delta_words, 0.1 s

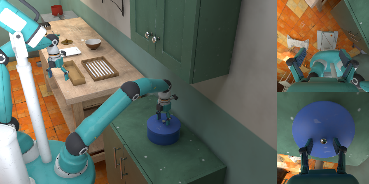R 132 1002 1311, 0 100 0, 68 0 -73, 61. L -471 781 1431, 0 100 0, 95 0 -32, 96. Camera 1111, -1 52 85, 100 1 0

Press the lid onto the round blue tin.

R left 1 up 29 near 1 open 35 L right 0
